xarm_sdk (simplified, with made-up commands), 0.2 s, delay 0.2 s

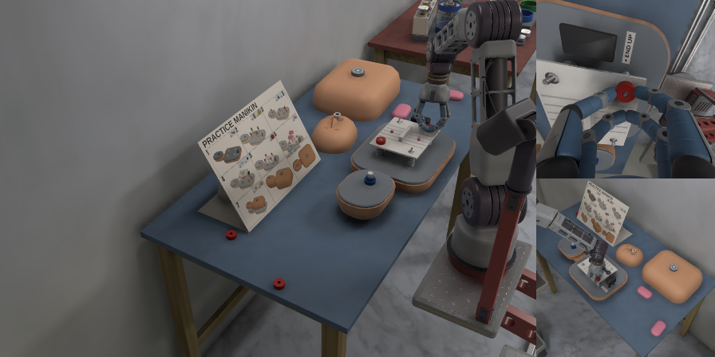R 604 -367 120, -4 18 -98, -98 -20 1, 23, tips 17 -19 147, 18 19 146, -18 5 141, -18 -5 142. Base. Camera 129 1196 1108, 47 -65 -60, -83 -55 -5
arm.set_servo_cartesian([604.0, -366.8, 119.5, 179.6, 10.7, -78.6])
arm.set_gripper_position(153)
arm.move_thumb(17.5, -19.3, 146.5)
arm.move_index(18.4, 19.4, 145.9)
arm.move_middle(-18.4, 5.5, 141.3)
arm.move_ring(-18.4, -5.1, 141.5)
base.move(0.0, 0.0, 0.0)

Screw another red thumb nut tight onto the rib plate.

arm.set_servo_cartesian([611.2, -365.6, 119.7, 179.9, 11.0, -110.2])
arm.set_gripper_position(51)
arm.move_thumb(18.1, 3.7, 136.6)
arm.move_index(18.4, -11.8, 130.9)
arm.move_middle(-18.4, -9.9, 133.1)
arm.move_ring(-18.4, 10.8, 133.1)
base.move(0.0, 0.1, 0.0)
